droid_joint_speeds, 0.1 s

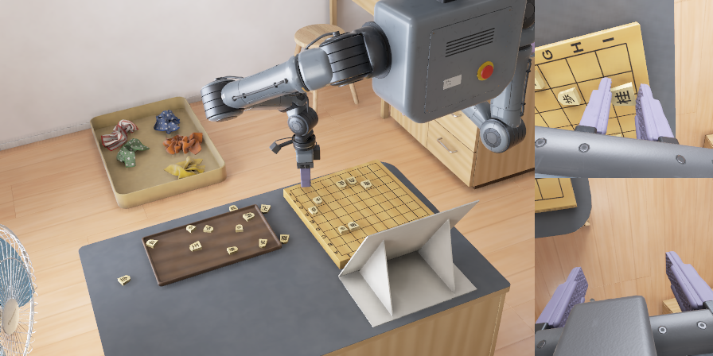R joints -13 -1 -12 130 27 -102 -104, 377 -168 194, 25 21 -95, 97 -3 25, 94. L joints 58 46 -99 110 -66 -31 33, 323 205 66, 0 0 -100, 89 -46 0, 30. Torso joints 554. Base. Camera -1150 994 1305, 74 -33 -59, -45 -89 -7

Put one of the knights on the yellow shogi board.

[0.00, 0.00, 0.01, 0.00, 0.00, 0.00, -0.01, 0.00, 0.00, -0.01, 0.00, 0.00, 0.00, 0.00, 0.01, 0.74, 0.000, 0.000, 0.000, 0.00]
